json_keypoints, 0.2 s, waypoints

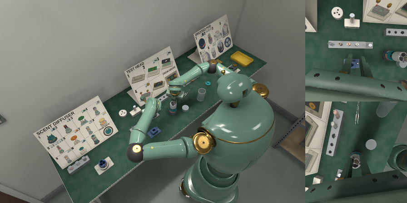R 459 40 978, 14 -20 -97, -87 -49 -2, 22. L 465 263 1004, 34 -7 -94, -21 -98 0, 24. Base. Camera -145 656 2090, 50 -35 -79, -63 -78 -6
{"right": {"points": [442.7, 64.5, 1094.5, 477.8, 50.7, 978.6, 440.8, 30.0, 977.6]}, "left": {"points": [424.1, 272.4, 1116.0, 460.8, 242.1, 1003.7, 469.8, 284.9, 1003.6]}, "base": [0.0, 0.0, 0.000]}

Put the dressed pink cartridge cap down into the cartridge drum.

{"right": {"points": [466.0, 40.4, 1102.7, 500.9, 25.6, 986.9, 464.0, 4.9, 986.2]}, "left": {"points": [424.0, 272.2, 1116.1, 460.7, 241.9, 1003.8, 469.8, 284.7, 1003.7]}, "base": [-0.1, -0.1, 0.000]}
